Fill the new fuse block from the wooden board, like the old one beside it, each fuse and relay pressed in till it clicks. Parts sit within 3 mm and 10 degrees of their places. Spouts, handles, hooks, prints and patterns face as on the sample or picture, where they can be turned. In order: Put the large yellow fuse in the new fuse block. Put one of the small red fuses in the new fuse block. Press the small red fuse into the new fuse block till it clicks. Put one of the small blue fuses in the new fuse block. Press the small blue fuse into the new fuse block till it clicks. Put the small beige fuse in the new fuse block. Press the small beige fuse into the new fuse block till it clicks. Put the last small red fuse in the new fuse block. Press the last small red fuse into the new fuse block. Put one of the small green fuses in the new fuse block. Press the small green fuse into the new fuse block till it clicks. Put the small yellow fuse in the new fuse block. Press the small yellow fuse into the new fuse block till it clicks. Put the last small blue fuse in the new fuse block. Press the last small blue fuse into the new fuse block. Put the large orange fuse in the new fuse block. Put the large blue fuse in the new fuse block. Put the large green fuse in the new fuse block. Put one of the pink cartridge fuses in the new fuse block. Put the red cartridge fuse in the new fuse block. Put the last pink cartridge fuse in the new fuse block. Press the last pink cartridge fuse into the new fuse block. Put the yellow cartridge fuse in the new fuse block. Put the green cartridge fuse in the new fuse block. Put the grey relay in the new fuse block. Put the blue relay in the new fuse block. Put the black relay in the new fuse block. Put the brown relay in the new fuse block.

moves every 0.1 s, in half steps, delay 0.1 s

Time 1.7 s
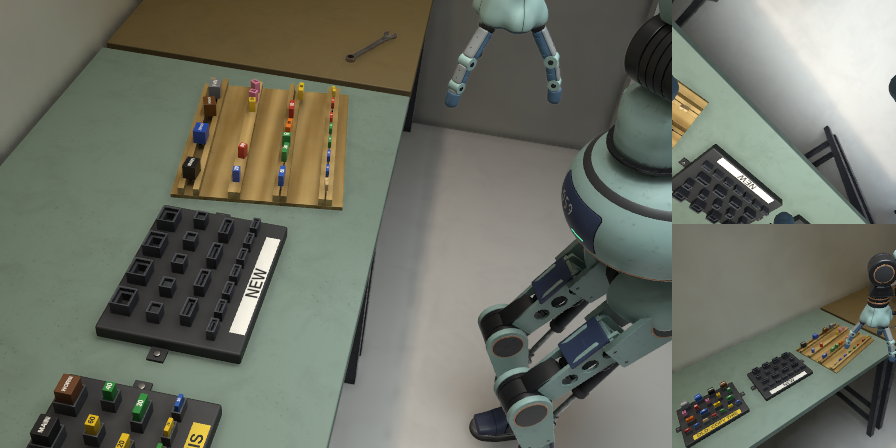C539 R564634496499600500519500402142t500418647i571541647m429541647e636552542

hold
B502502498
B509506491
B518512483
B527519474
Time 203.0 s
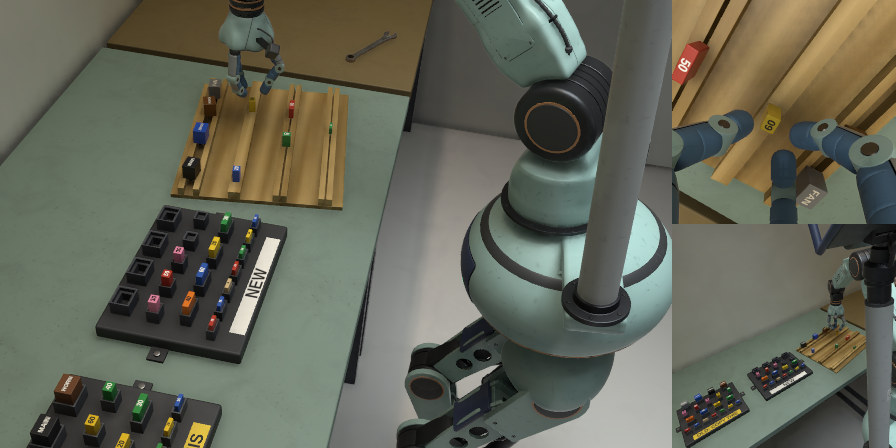C539 R472693575499600500400499492023t500468646i512506646m488506646e533582535

hold
hold
R500500500
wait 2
R500506500500498500500
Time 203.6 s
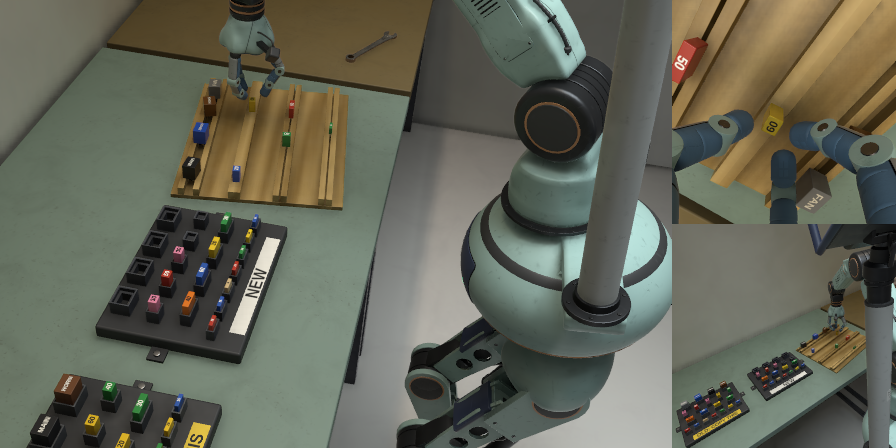C539 R472694576499600500400499491023t500468646i512506646m488506646e533583535

R501512499500496500500
R501520499
R500524500500498500500
R500520500
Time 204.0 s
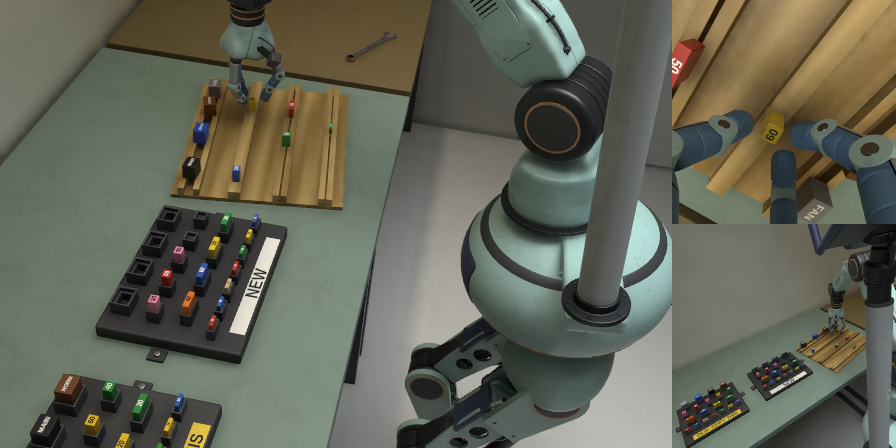C539 R472698576499600500401499489023t500468646i512506646m488506646e531585536

R500510500
R500504500
hold
hold
Rt500505500i496498500m504498500
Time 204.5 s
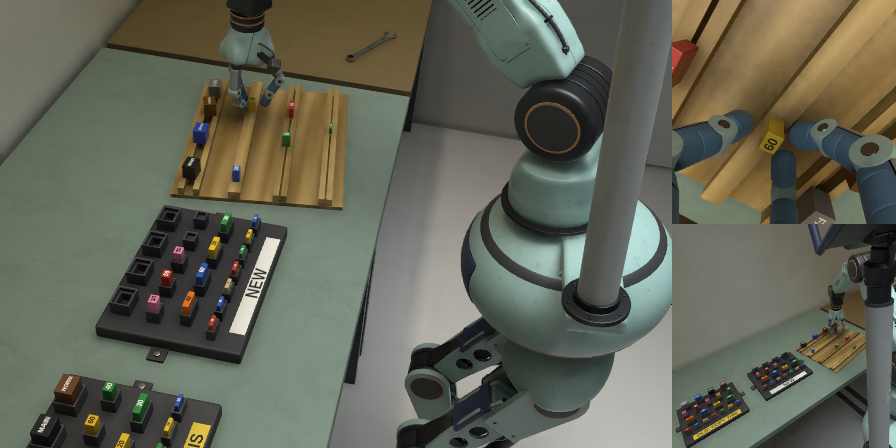C539 R472699576499600500401499489023t500468646i512506646m488506646e531585536

hold
Rt500505500
Rt500505500i496498500m504498500
Rt500505500i496498500m504498500
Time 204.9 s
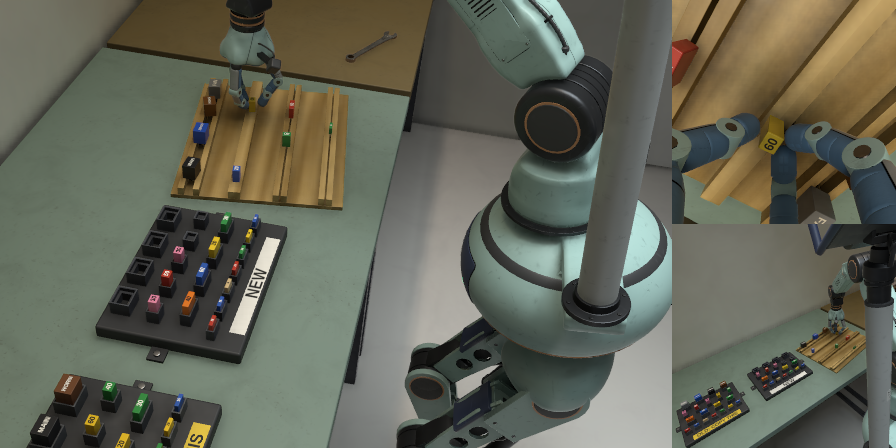C539 R472699576499600500401499489014t500474646i508505646m492505646e531585536

Rt500505500i496498500m504498500
Rt500505500m504498500
Rt500505498i492496495m508496495
Rt500516492i478488483m522488483
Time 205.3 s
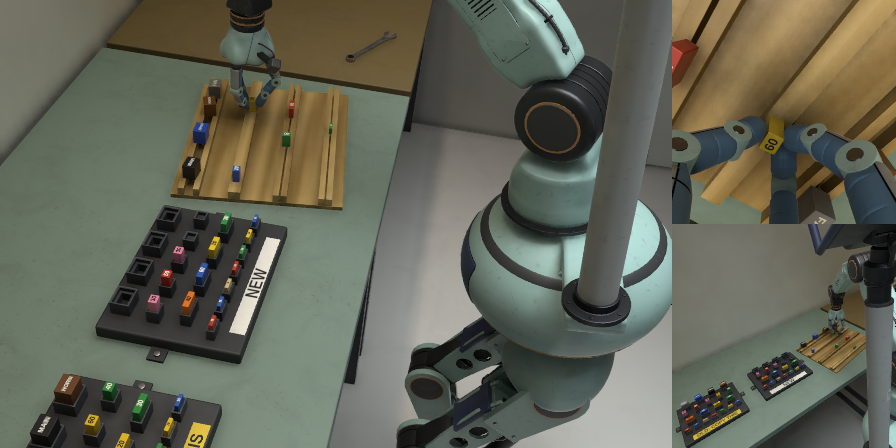C539 R472699576499600500401499489009t500478647i507504648m493504648e531585536

Rt500527484i467481469m532481469
Rt500529482i465481464m534481464
Ri465481465m534481465
Rm534481466
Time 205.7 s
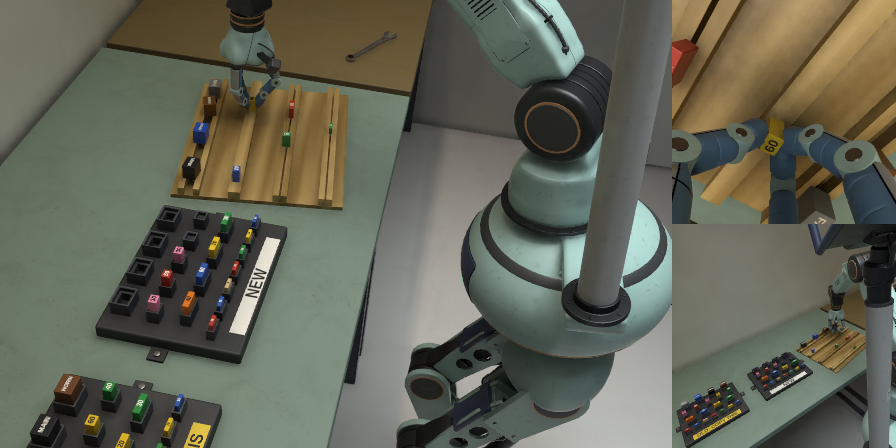C539 R472699576499600500401499489004t500480645i505502646m495502645e531585536

Ri466481466
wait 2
R500498500
R500494500
R500488497500498500500
R500470489500490500500
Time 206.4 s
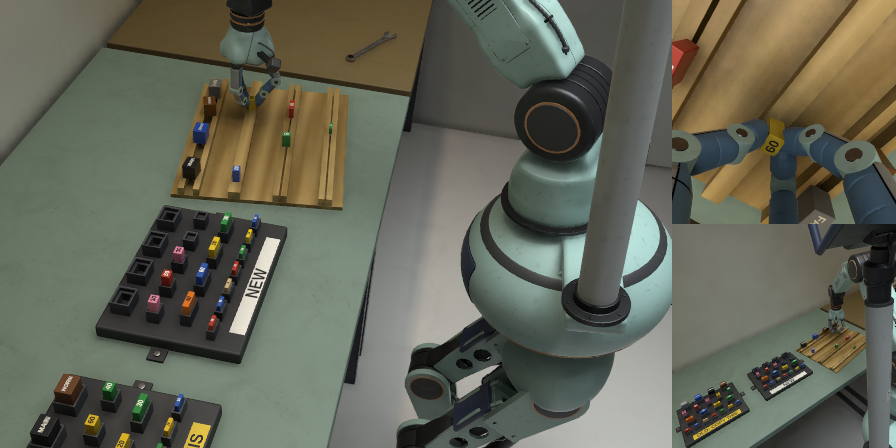C539 R472699576499600500401499489004t500481645i505502646m495502646e531585536

R497456475500480500500
R495458451500460500500
R493468432500440500500
R491482422500430497500
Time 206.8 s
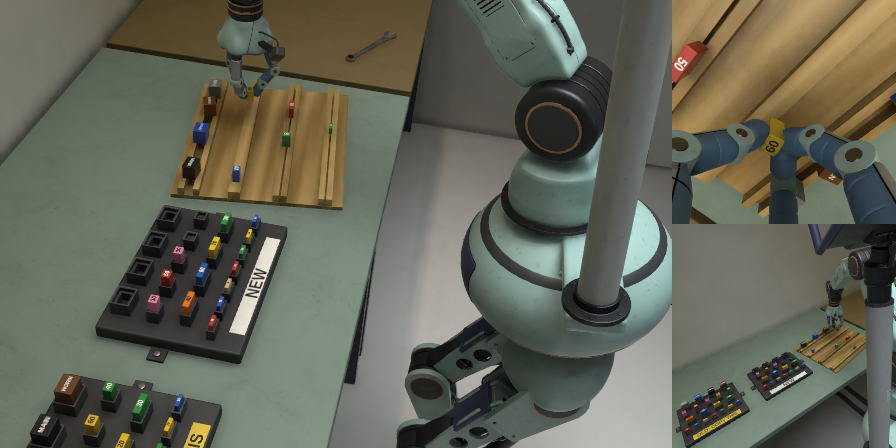C539 R471691570499600500404499472004t500481645i505502646m495502646e534580532

R491492420500426497500
R493498421499426499500
R493500421497426500500
R491500420500426500500
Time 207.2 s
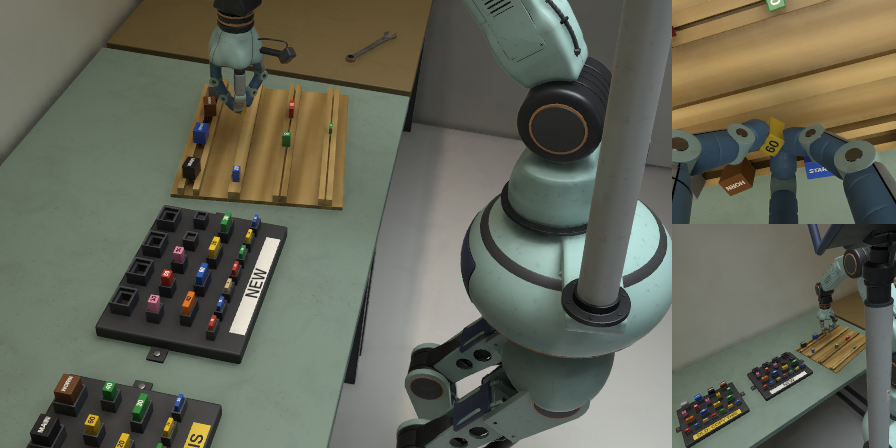C539 R469688550500600500439500421004t500481645i505502646m495502646e535575521

R491500420500426500500
R491500420499426499500
R491500420499424499500
R493500418497424500500
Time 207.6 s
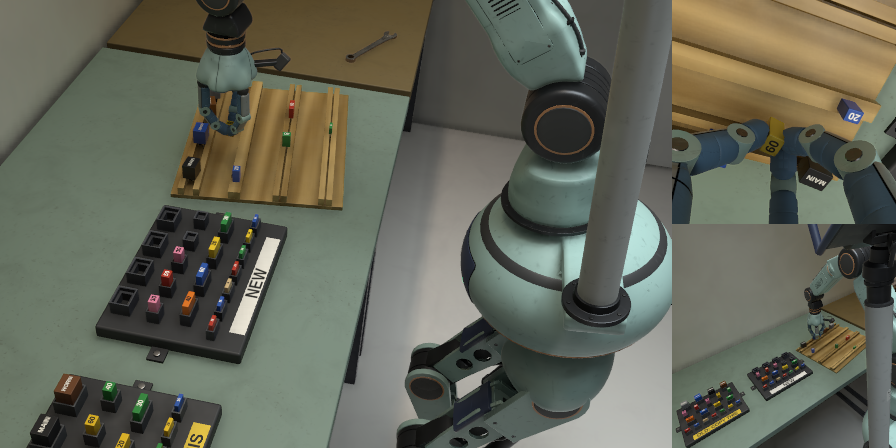C539 R468688532501600501491501400004t500481645i505502646m495502646e535573514

R493500418497426500500
R491500420499426499500
R491500420499426499500
R491500420497426500500
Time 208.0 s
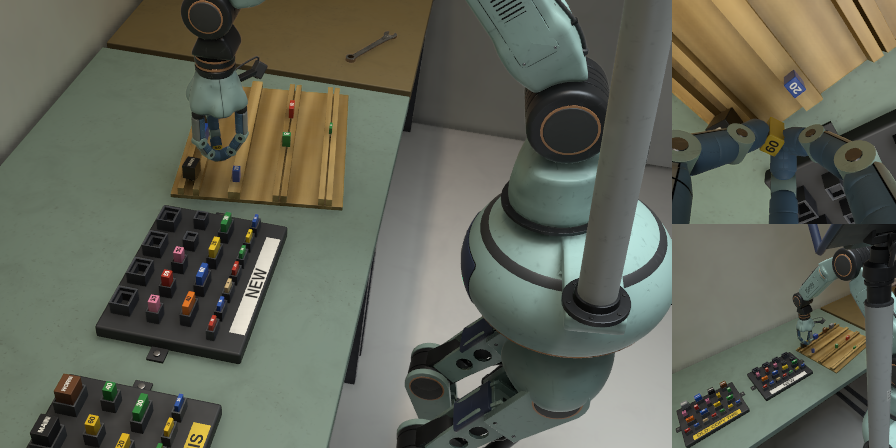C539 R466688514501600500547500412004t500481645i505502646m495502646e534573507

R491500420497426500500
R491500420497424500500
R491500420497428500500
R491504420497436500500
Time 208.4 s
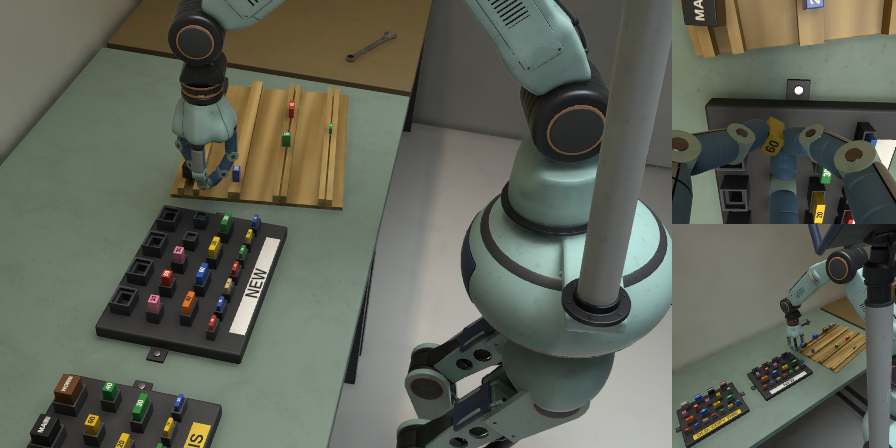C539 R464688498501600500583499445004t500481645i505502646m495502646e533574502

R493508424499446499500
R494512439499466499500
R496518458499484501500
R497514480499496501500
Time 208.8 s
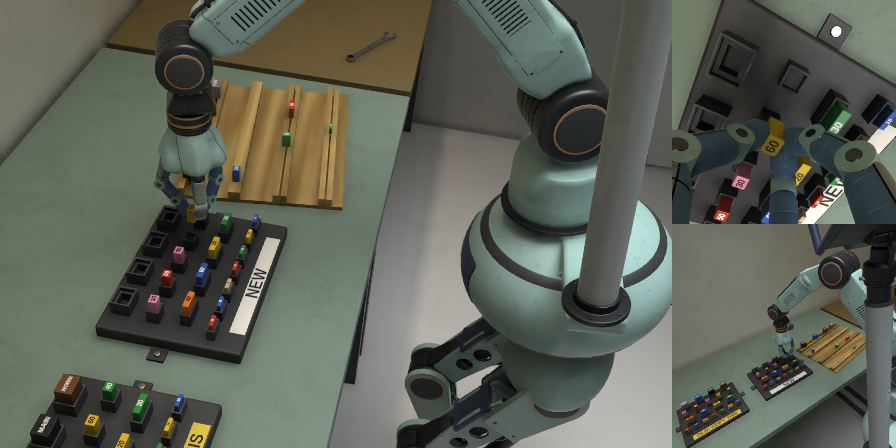C539 R463690482502600500598498482004t500481645i505502646m495502646e531576495

R498508496
R500504500
hold
hold
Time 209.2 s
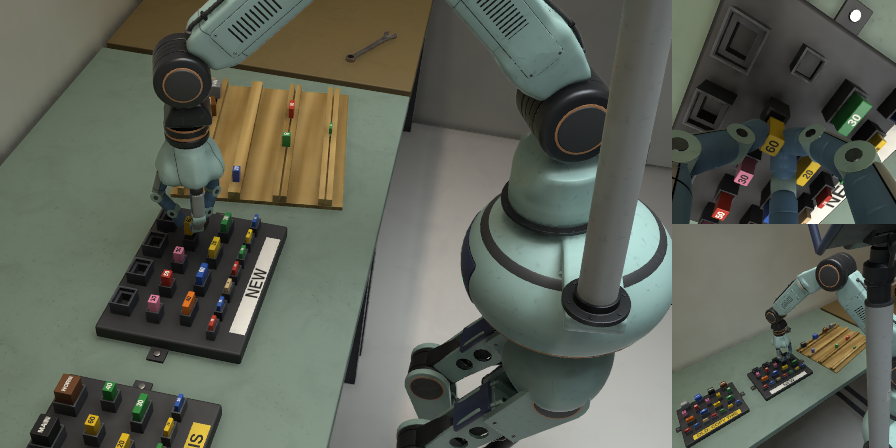C539 R463692479502600499599498484004t500481645i505502646m495502646e530577494

hold
R500506500501500499500
R500510500501502496500
R499510499501502496500
R500510500
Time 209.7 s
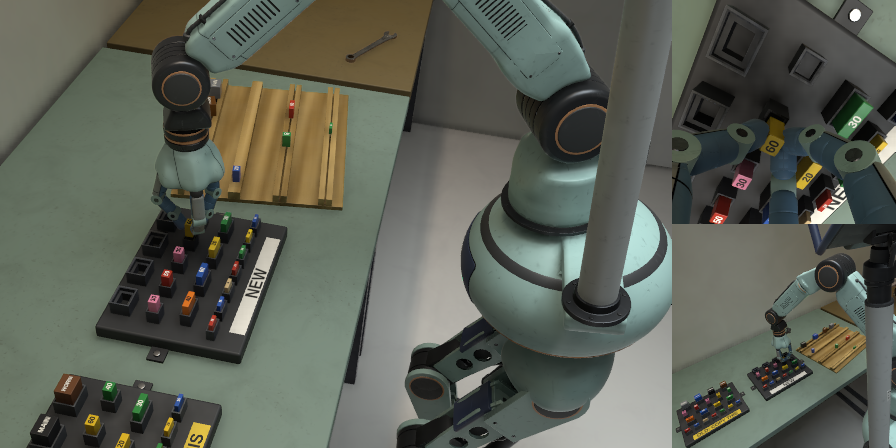C539 R463693479503600500598497483004t500481645i505502646m495502646e529578493

R500514500
R500518500
R500522500
R500524500t500527484
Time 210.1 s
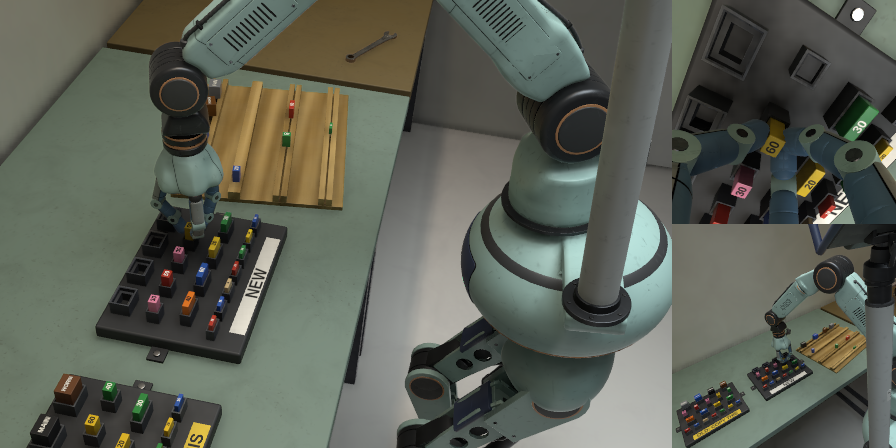C539 R463695479503600500598497483004t500481645i505502646m495502646e527580493

R500520500
hold
R500512500
R500506500
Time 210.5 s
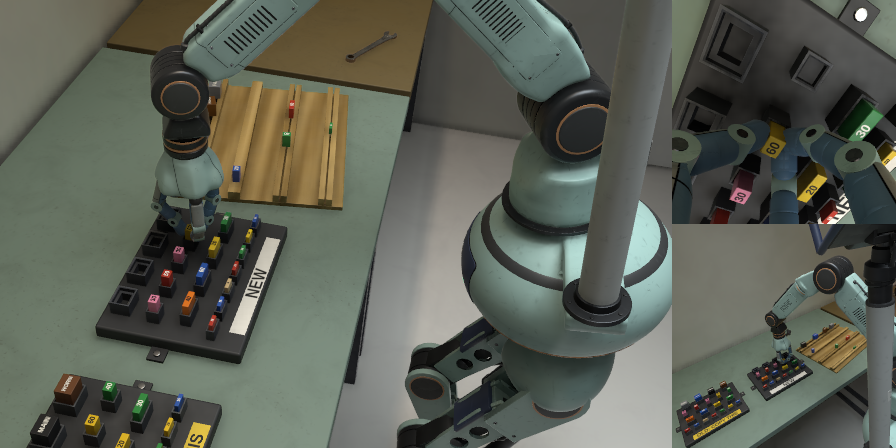C539 R463696479503600500598497483004t500481645i505503646m495503646e527580493

R500502500
R500498500
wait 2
Rt500510495i480488484m520489484
Rt500488500i507504501m493504501
Rt500484499
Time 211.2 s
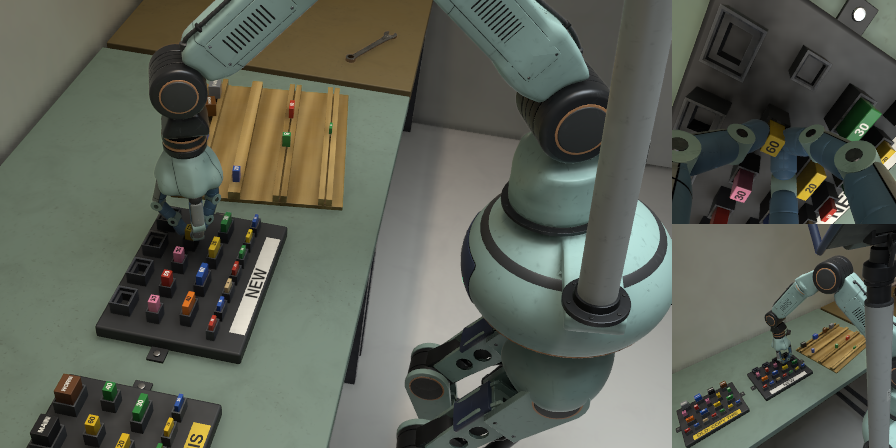C539 R463696479504600500598496483005t500480645i505502646m495502646e527579493

Rt500485499m494504501
Rt500495500i505503501m496503501
Rt500504502i502501501
Rt500506502i501501500
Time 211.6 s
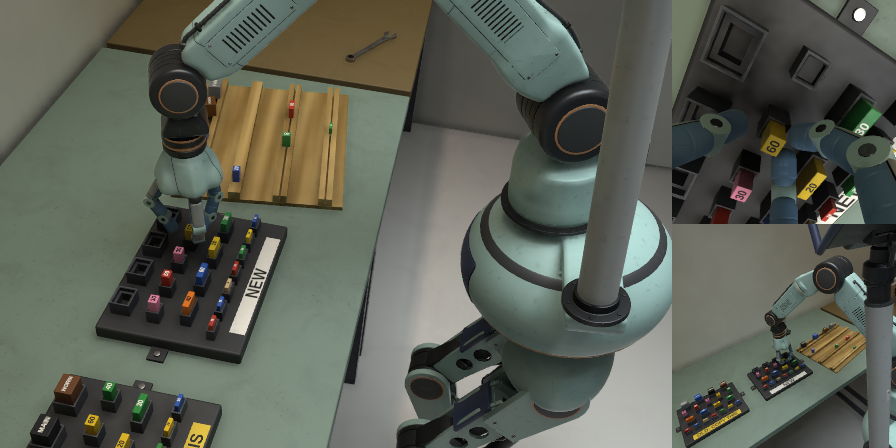C539 R462696479504600500598496483025t500466644i512507647m489507647e527579493

Rt500505502
hold
hold
hold
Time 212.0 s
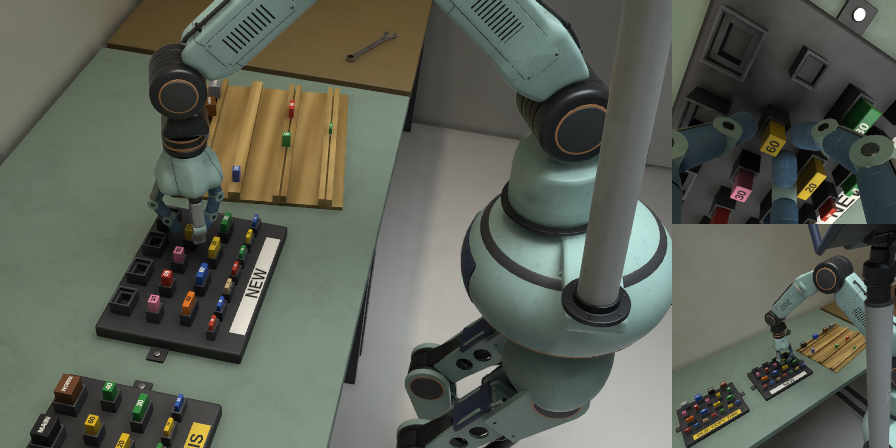C539 R462696479504600500598496483021t500472647i512507647m488507647e527579493

hold
R500494500
R501486501
R504464507500502500500
R507448518500506500500
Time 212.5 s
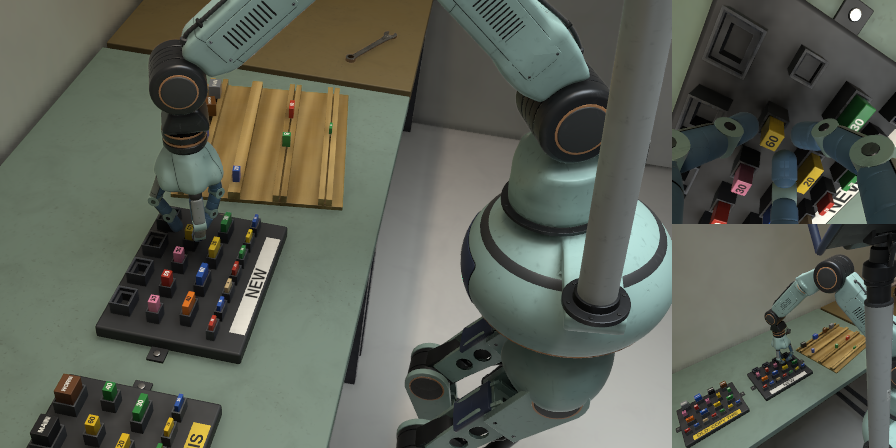C539 R463692480504600500598496482021t500472647i512507647m488507647e529577494

R522454549501522501500
R536472581501540501500
R543486597501550501500
R545496598501552501500
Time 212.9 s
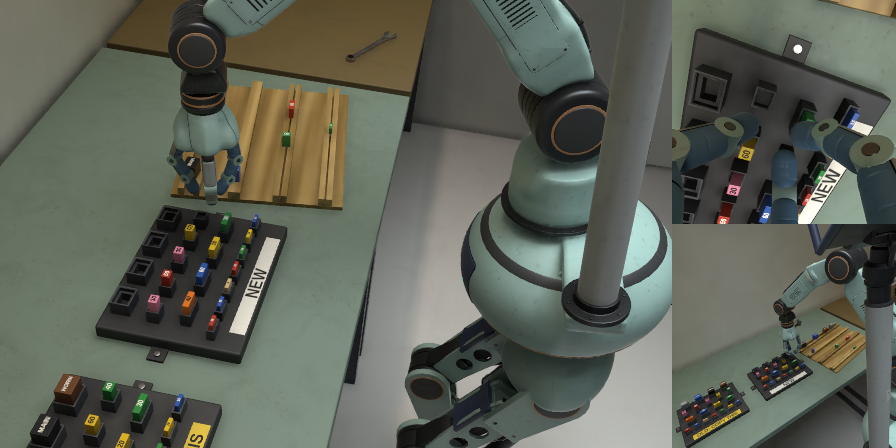C539 R470685495503600500590497457021t500472647i512507647m488507647e538570501

R543500599501554501500
R543500597501554501500
R545500601503554500500
R545500601503554500500
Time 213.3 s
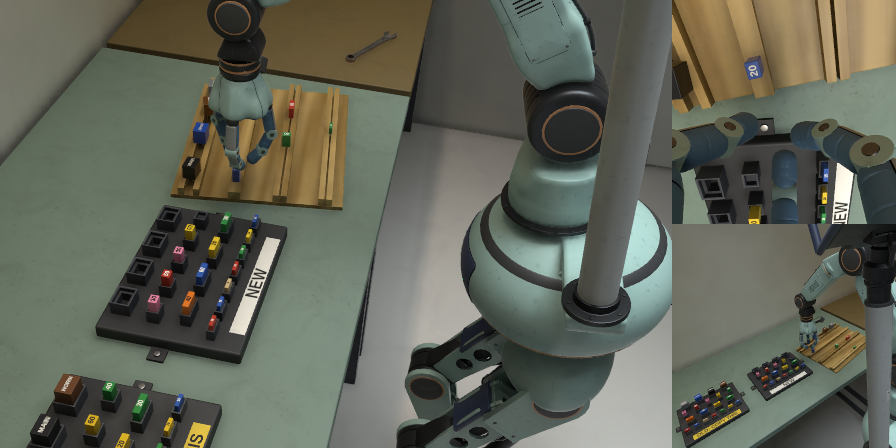C539 R478685515501600499569499428021t500472647i512507647m488507647e543567507

R545500598501552501500
R543502597503552503500
R542510595501550501500
R536520584501542501500
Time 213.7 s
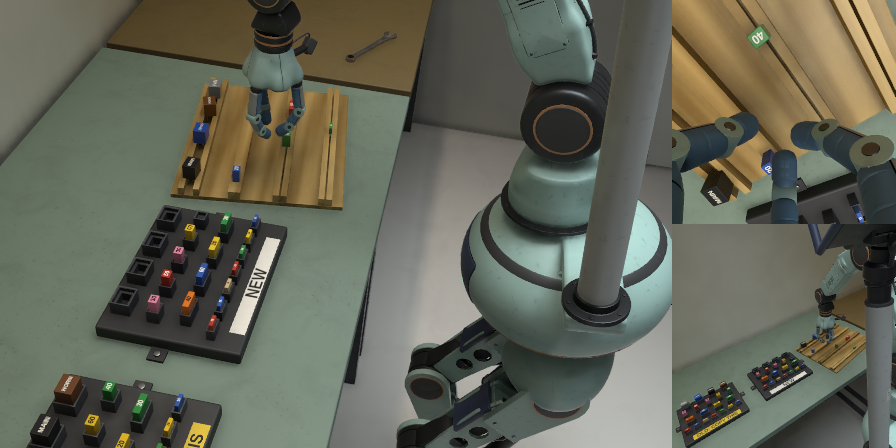C539 R488686539499600499531500405021t500472647i512507647m488507647e549564516

R524534556503526500500
R513542527501510499500
R504530507
R500516503
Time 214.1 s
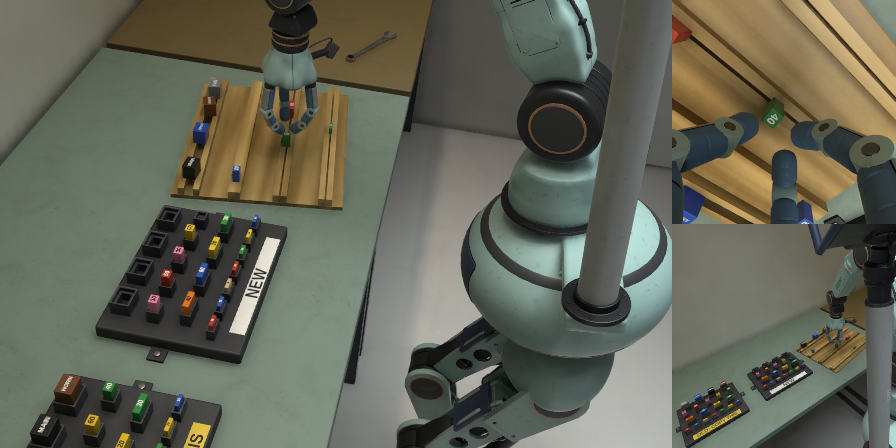C539 R492692547500600500519500402021t500472647i512507647m488507647e547567520

hold
hold
hold
R500506500500518500500
R500514500500532500500
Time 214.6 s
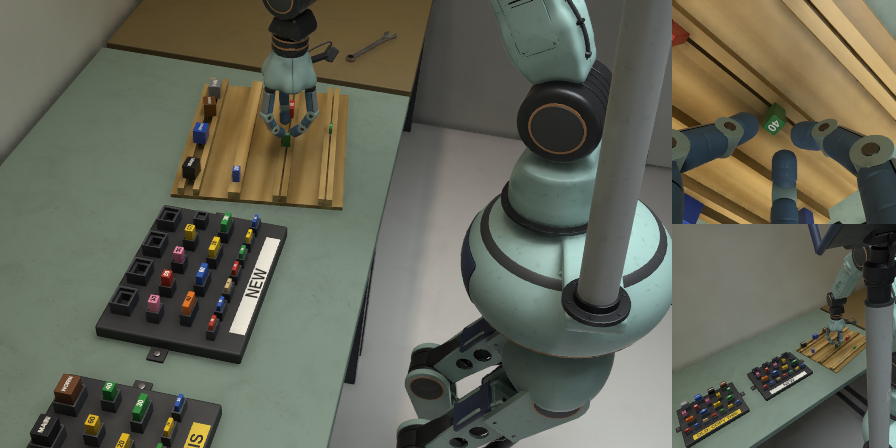C539 R492694548500600500518500402021t500472647i512507647m488507647e545568520

R499522501500526500500
R499524501500514500500
R500520500
R500510500
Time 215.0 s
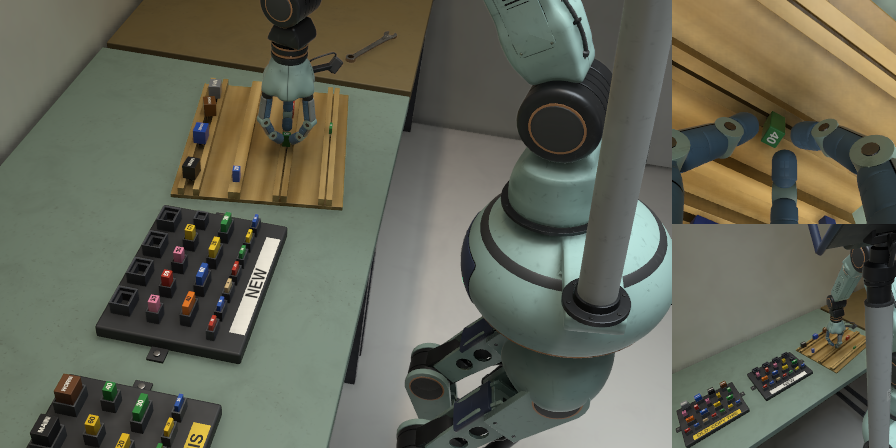C539 R492698548500600500501500400021t500472647i512507647m488507647e542570522

R500504500
hold
hold
Rt500505500i496497500m504497500
hold
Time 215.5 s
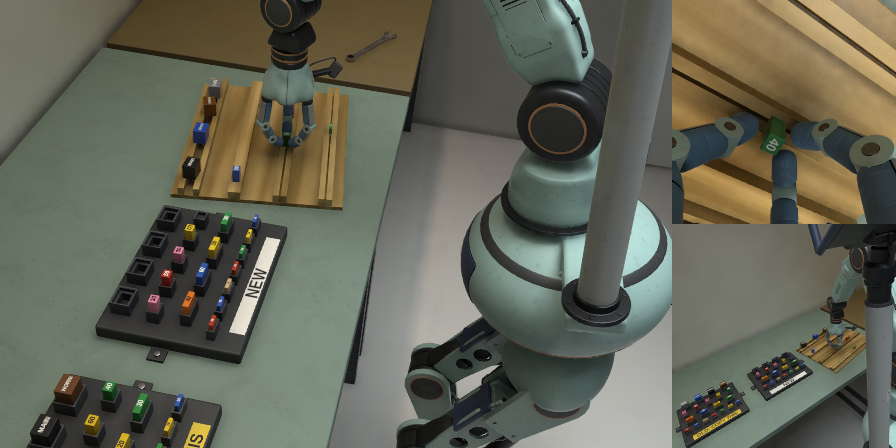C539 R492699548500600500501500400021t500472647i512507647m488507647e542570522

Rt500505500i496497500m505497500
Rt500505500i495497500m505497500
Rt500505500i495498500m505497500
Rt500501500i499500499m502499499
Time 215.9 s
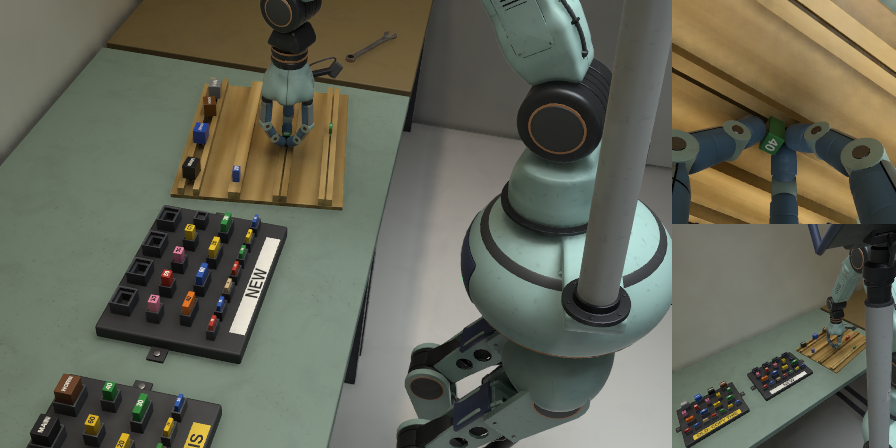C539 R492699548500600500501500400010t500478647i508504647m493504647e542570522

Rt500512494i485492489m515491489
R500498500t500523487i473484476m528484475
R500494500t500530481i466480465m535480464
R500488497500502500500i467481467m533481466
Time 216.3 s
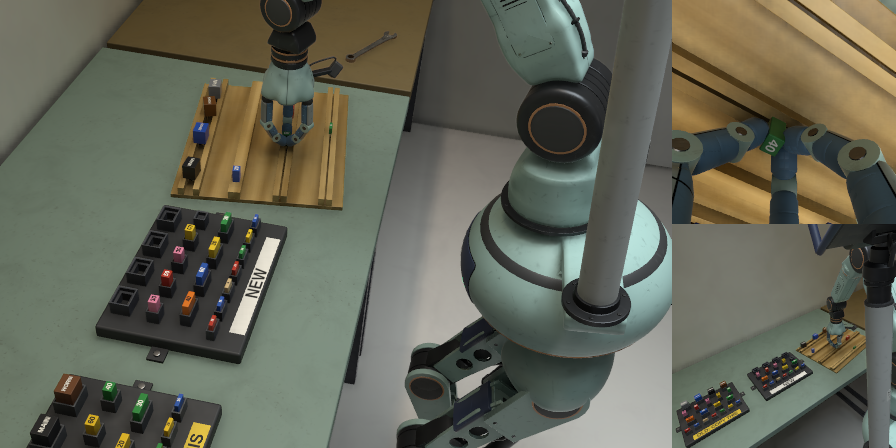C539 R492699548500600500501500400005t500481646i506503645m495503646e542570522

R494472489501512501500i467481467m533480466
R487458479501524501500t500528483
R476458458500544500500m533480466
R466468440500562500500
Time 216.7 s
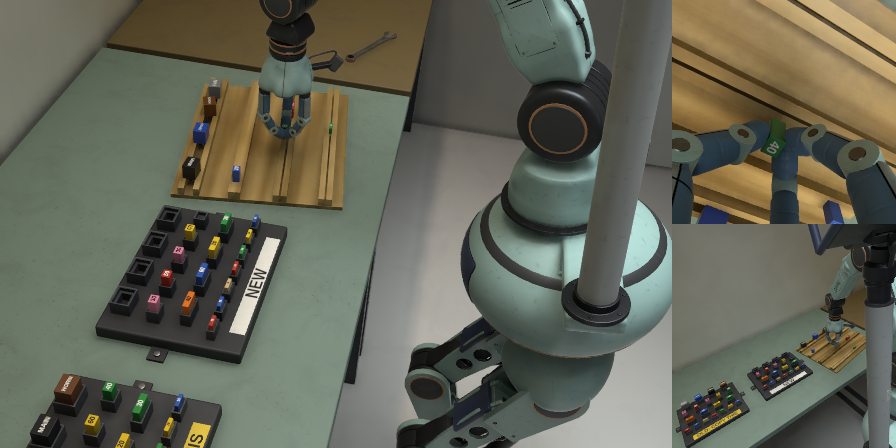C539 R490692544499600501487501401004t500482645i505503645m496503646e546566518

R459482430499570501500
R456492425499574501500
R457500426497572500500
R454500423497574500500
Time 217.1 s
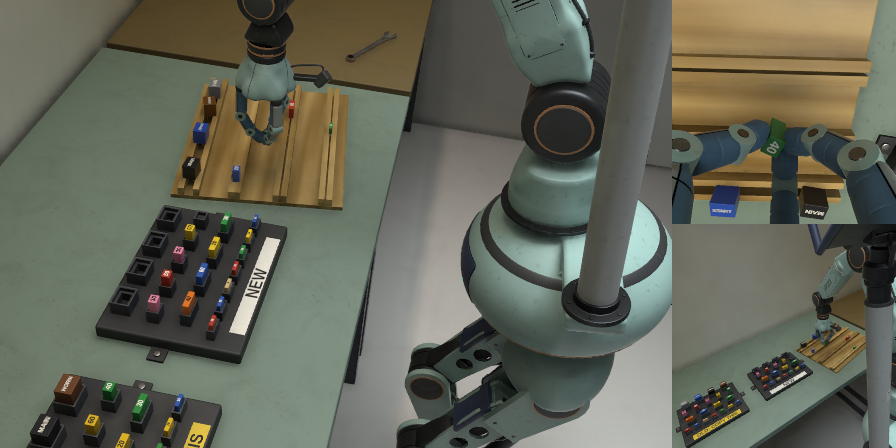C539 R481688528499600501439500421004t500482645i505503645m496503646e543567512

R456500425499574501500
R456500425499574501500
R457502426497572503500
R457502426497572503500
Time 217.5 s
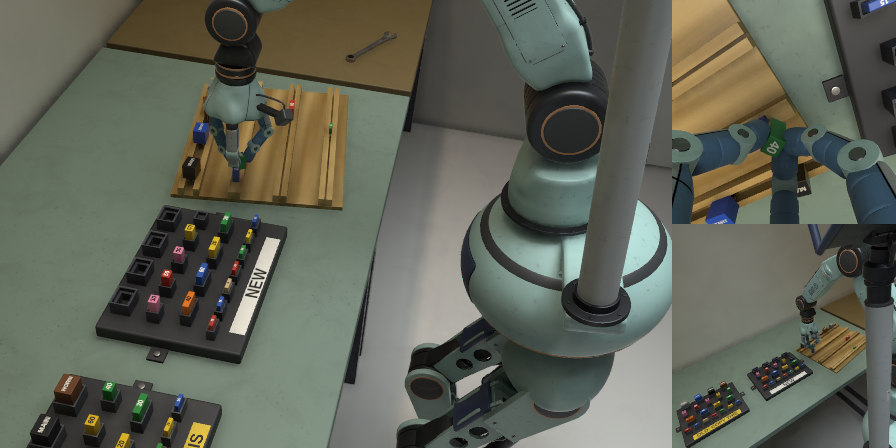C539 R471689511499600501406499465004t500482645i505503645m496503646e538570506

R459502427497568500500
R462506433497560500500
R469514448499540501500
R478518465499520501500
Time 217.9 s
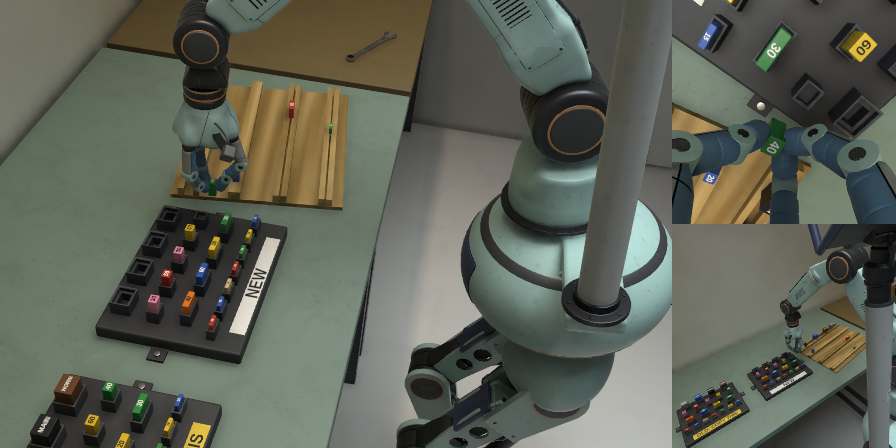C539 R463690496498600500401498512004t500482645i505503645m496503646e532574500

R490516482
R497510494
hold
hold
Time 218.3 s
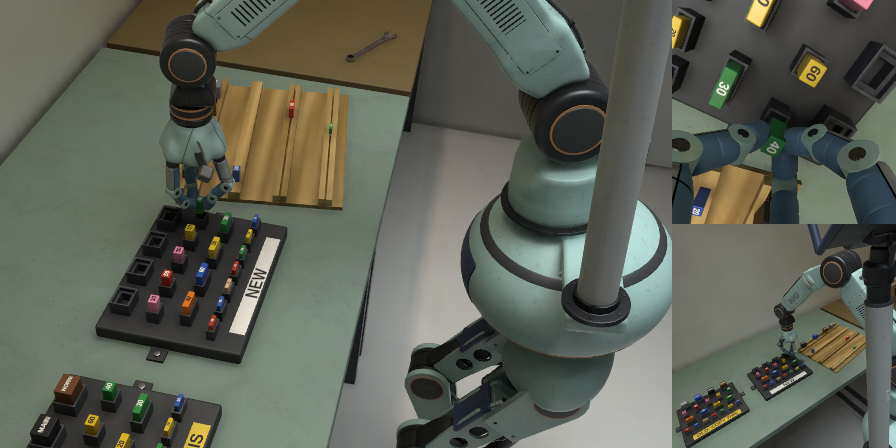C539 R461693492498600500401498517004t500482645i505503645m496503646e530576499

hold
R500504500
R500510500503502500500
R500512500
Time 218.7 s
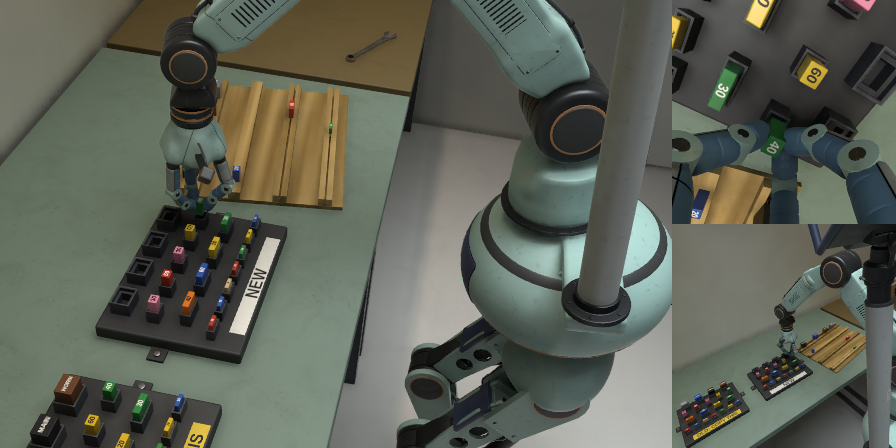C539 R461693492498600500402498517004t500482645i505503645m496503646e530576499

R500512500
R500514500
R500518500
R500524500
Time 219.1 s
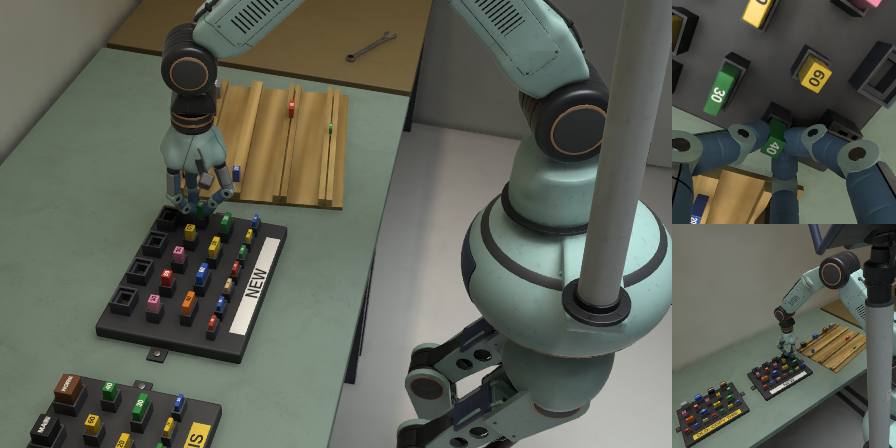C539 R461695493498600501402498518004t500482645i505503645m496503645e529577499

R500528500i467481468
R500526500
hold
R501512499
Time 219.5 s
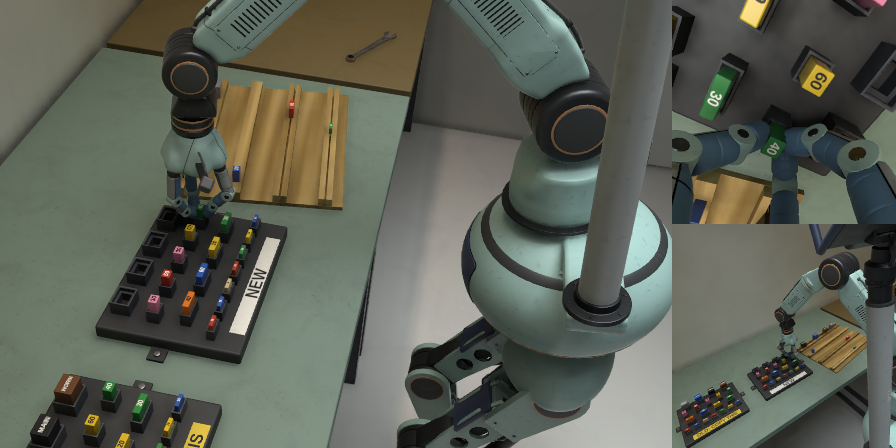C539 R461696493498600501402497518004t500482645i505503645m496503645e528578499

R501506499
R500502500m533480467
R500498500
hold
hold
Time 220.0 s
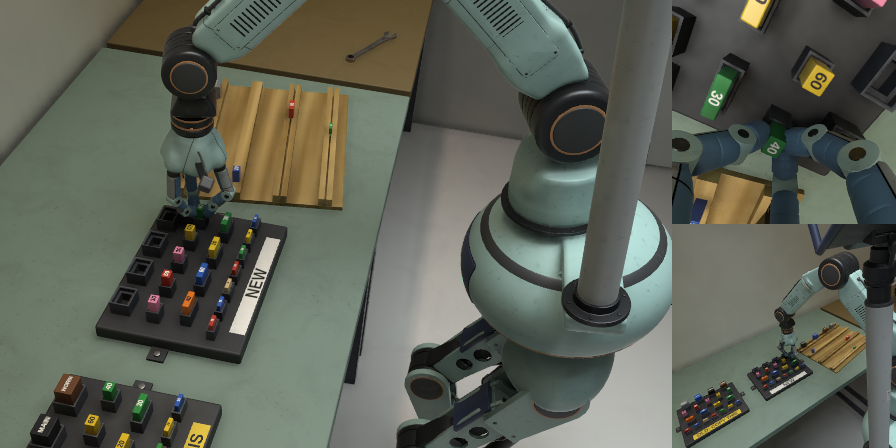C539 R461696493498600501402498518004t500482645i505503645m496503646e529578499

Rt500493499i499499498m502498497
Rt500485499i507503502m493503501
Rt500487498
Rt500488499
Rt500500501i504503501m496502501
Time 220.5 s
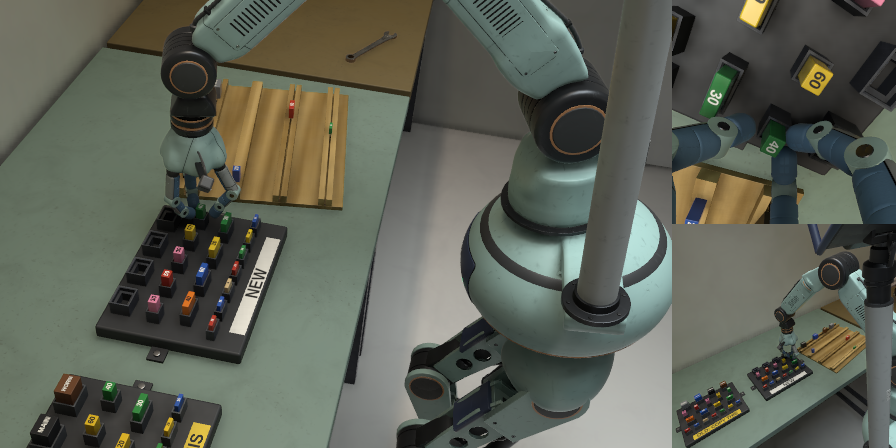C539 R461696493498600501402498518020t500469643i510505646m490506646e529578499

Rt500504502i502502500
Rt500505503i500501500m499501500
Rt500503502
hold
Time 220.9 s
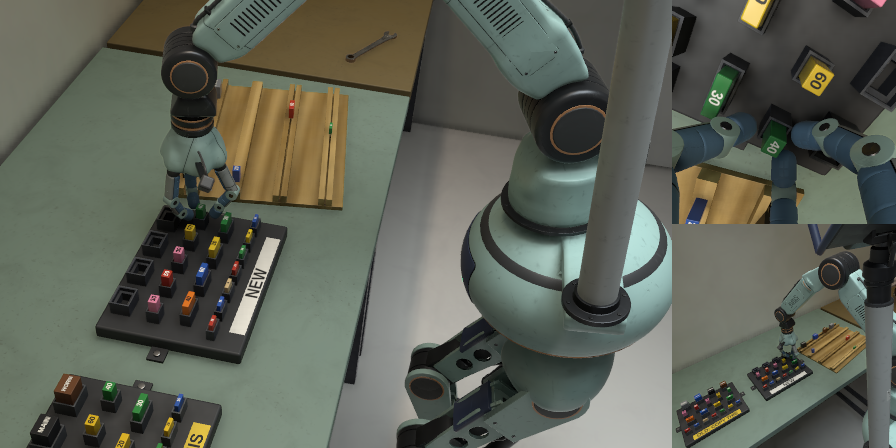C539 R461696493498600501402498518022t500472646i512507647m488507647e529578499

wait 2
R500494500
R500484500
R499464501
R499446510
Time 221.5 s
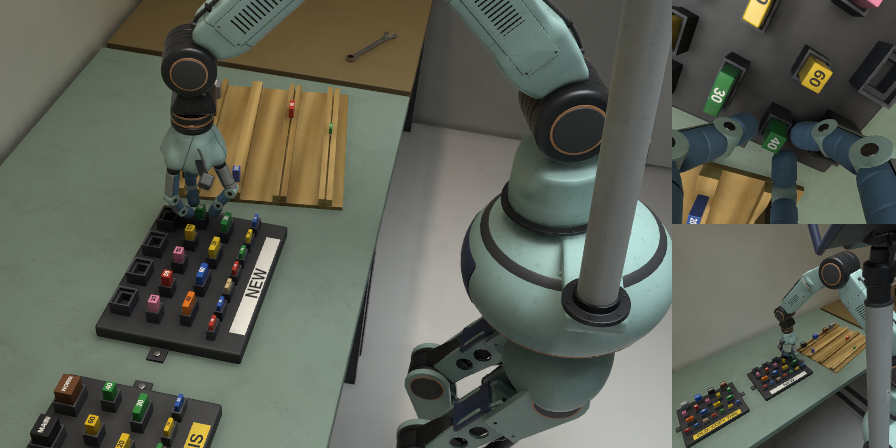C539 R461694493498600501402498518021t500472646i512507647m488507647e529577499

R497446544501498499500
R495460581500496497500
R491478602499494499500
R491494608500492500500
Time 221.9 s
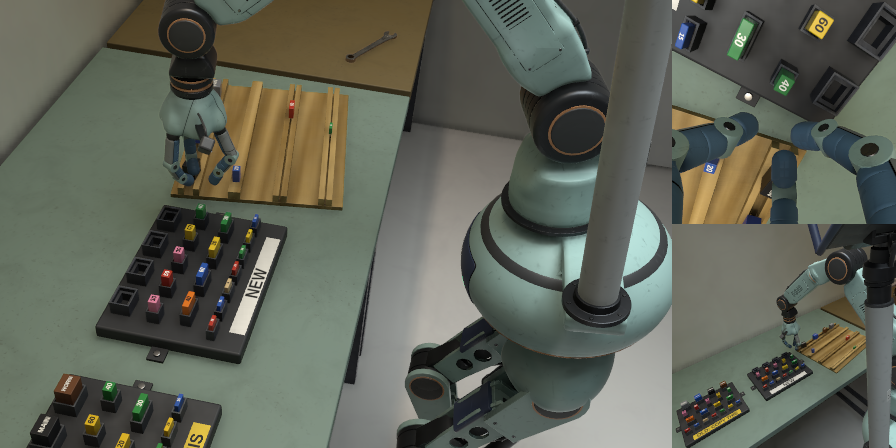C539 R460684502499600501401498516021t500472646i512507647m488507647e534573503

R490502609500492500500
R490502609500494500500
R491500611501494499500
R491500611501492499500
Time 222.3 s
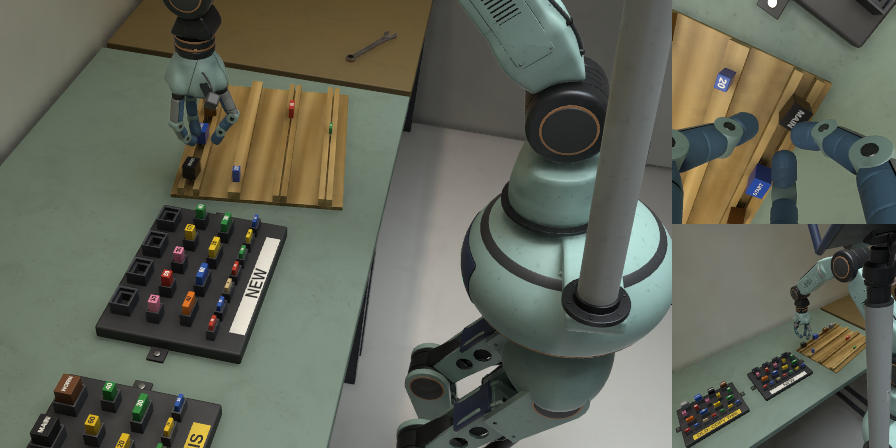C539 R457683526499600500401499511021t500472646i512507647m488507647e532576512

R490500609501492501500
R491500611501494501500
R491500611500494500500
R490500609500492500500
